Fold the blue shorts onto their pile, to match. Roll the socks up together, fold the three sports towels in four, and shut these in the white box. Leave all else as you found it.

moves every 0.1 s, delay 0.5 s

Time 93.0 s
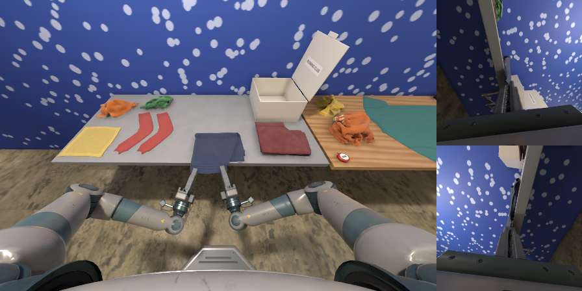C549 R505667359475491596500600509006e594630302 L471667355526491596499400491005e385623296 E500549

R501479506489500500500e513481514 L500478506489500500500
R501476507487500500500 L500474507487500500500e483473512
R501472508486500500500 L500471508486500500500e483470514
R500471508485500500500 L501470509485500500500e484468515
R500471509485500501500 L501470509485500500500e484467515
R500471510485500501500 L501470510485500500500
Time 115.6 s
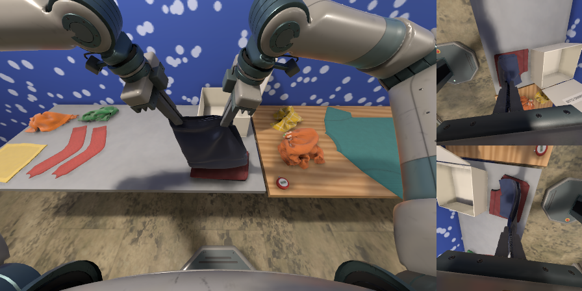C549 R505578338474593526500526404006e604532331 L470577339526593525500474596005e369516307 E500549

R502526506496500500500 L501527506496500500500
R502526510495500501500 L501526510495500500500
R501526514495500501500 L501526514495500500500
R501526520495500500500 L501526520495500500500
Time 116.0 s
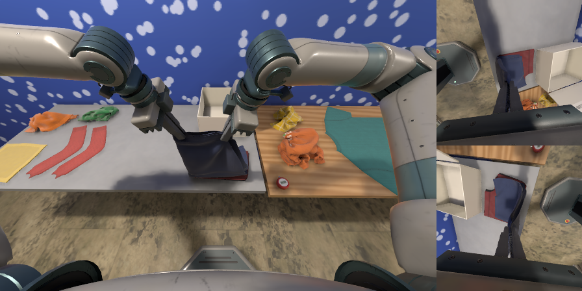C549 R505591336474594523500524403006e605539332 L470590337526594523500476597005e369521310 E500549

R501525525495500500500 L501526525495500500500
R501525527495500500500 L501525527495500500500e511516513
R501525527495500500500 L501525528495500500500e512514513
R501525526495500500500 L501525526495500500500
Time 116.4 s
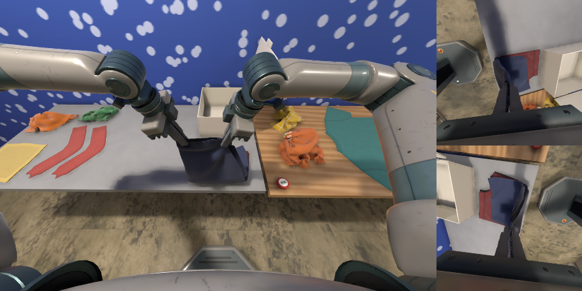C549 R505601340474595517500518402006e606547332 L471600341526595517500483598005e370528313 E500549

R501525525495500500500 L501526525495499500500
R501526525494501501500 L500526525495499500500
R501527525494501501500 L500527526494500500500
R501528526494500500500 L501527526494500500500
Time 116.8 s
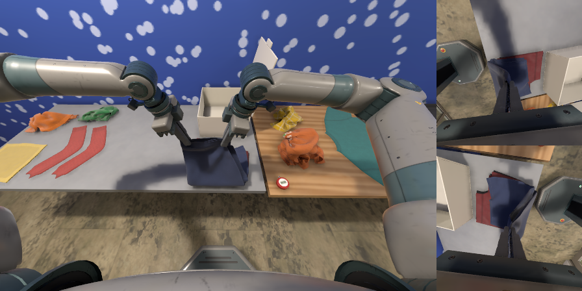C549 R505611350475596510500511401006e606554332 L471610351526596510501490599005e373534317 E500549

R501528526494500500500 L501528527494500500500
R500527526494500500500 L501528526494500500500
R501526526495500500500 L500527526494500500500
R500525525495500500500 L501526525495500501500
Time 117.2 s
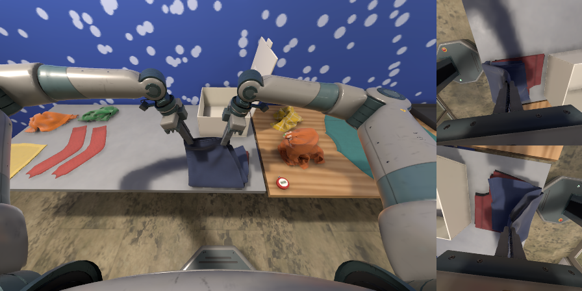C549 R506620359474596503499503400006e604561333 L471619360526596504500496600005e377540322 E500549

R501525524495500500500 L501525525495499501500e525517515
R501524523495501500500 L501524523495500500500
R501522522495501500500e479510505 L500522522495500500500
R500521519495500500500e479510504 L500520519496500500500
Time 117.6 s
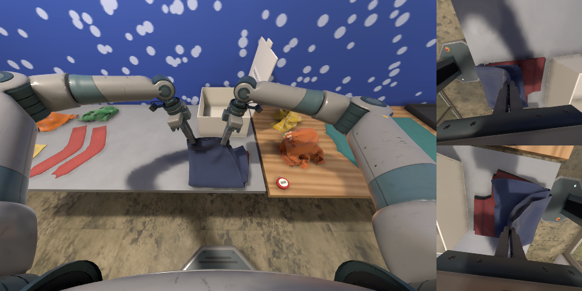C549 R506631370474596495500495400006e599567334 L471630371526596494501506600005e383548327 E500549

R501518518496500500500e478508505 L500518518496499500500
R501516515497500500500 L501516515497500500500
R501512513498500500500 L501513512497500500500
R500508507 L501508507
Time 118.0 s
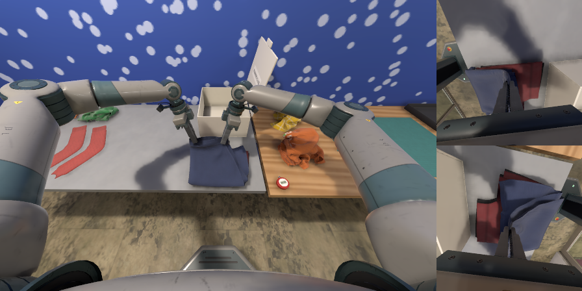C549 R506639377474596488500488401006e593572335 L471638378526596488501512599005e391554331 E500549

hold
hold
hold
hold
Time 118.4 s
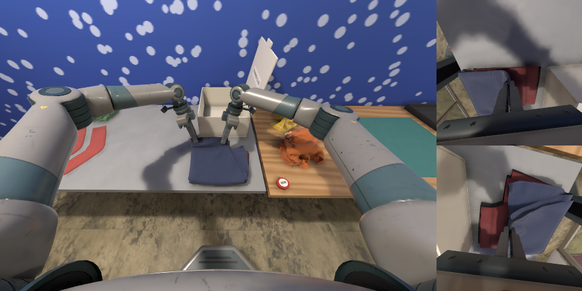C549 R506646384474595483500483402006e586575336 L472645385526595483501517598005e398560334 E500549

hold
hold
L500499499
R500499500 L499499500
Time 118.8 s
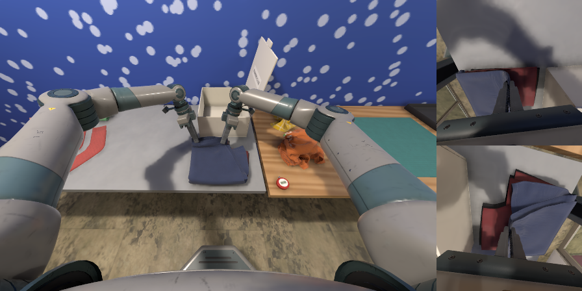C549 R506647384474595484500483401006e585575337 L472646386526595483500517598005e399560334 E500549

hold
hold
hold
hold
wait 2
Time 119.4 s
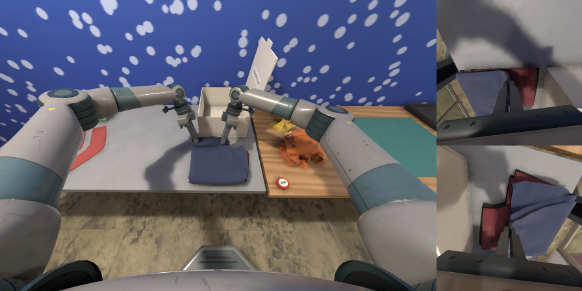C549 R506647385474595483500483401006e585575337 L471646386526595483501517598005e399561334 E500549

hold
R500501502 L500501502
R500504506 L501504506
R500507511 L501507511
R501509514 L501509513
R501510515 L501509514
R501509514 L501510513
R501508512 L500508512
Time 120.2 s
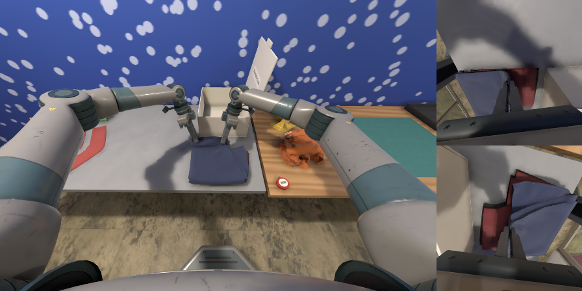C549 R506648386474595483500483401006e584576337 L471647387526595483501518598005e400561335 E500549

R501506509 L500506509
R500504505 L500503506
hold
hold
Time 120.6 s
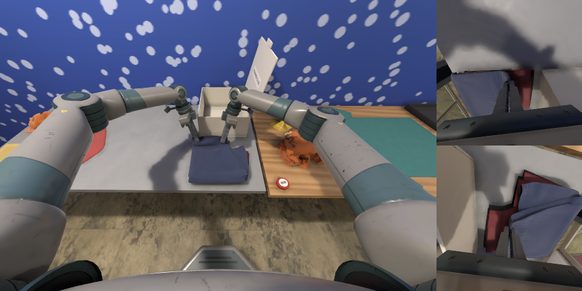C549 R506652392474595483500482402006e579577338 L472651393526595483501518598005e405564336 E500549

hold
hold
hold
hold
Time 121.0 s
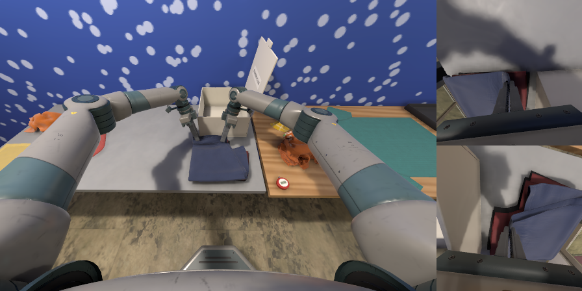C549 R506653394474595483500483401006e576578338 L472652395526595483501518598005e408566337 E500549

R501499499500500500510 L500499499500500500510
R501499499500500500508 L500499499500500500509
R500499499500500500512 L500499499500500500516
R500498499
hold
L501499499
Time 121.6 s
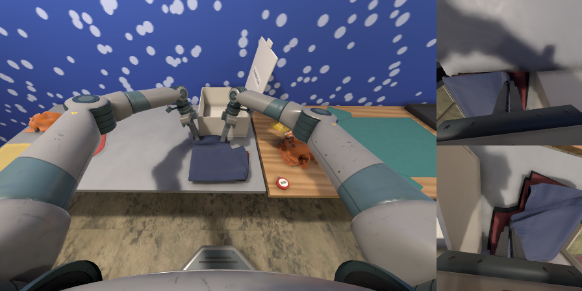C549 R506653394474595483500483401016e576578338 L472652395526595483501517598012e408566337 E500549

hold
hold
hold
hold
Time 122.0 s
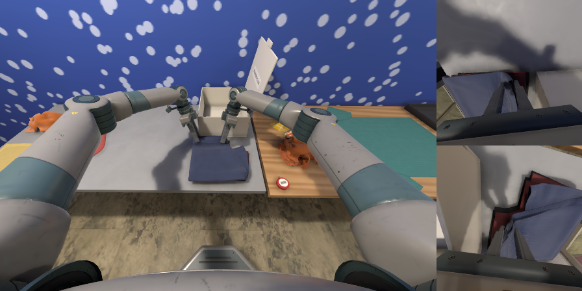C549 R506653394474595483500483401028e576578338 L471652395526595483501518598028e408566337 E500549

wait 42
R500499499500500500503
R500498500501500500500 L500498500501500500500
R500497502502500500503 L500496502502500500503
R501494505504500500500 L500493505505500500500
R501491507506500500500 L500491507507500501503
R501488507508500500500 L500489507508500501500e496490500
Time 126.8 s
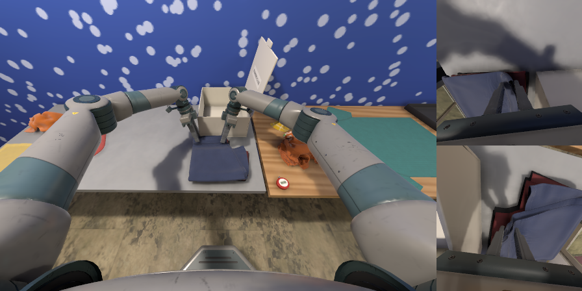C549 R506653394474595483500483402031e576578338 L472652395526595483501517598028e409566337 E500549

R500486507508500500508 L500486506508500500505e493488499
R501483504508500500500e511489500 L500483504507500500500
R501479502507500500505 L499479501506500500506
R502474499506500500500 L499474499506500500500
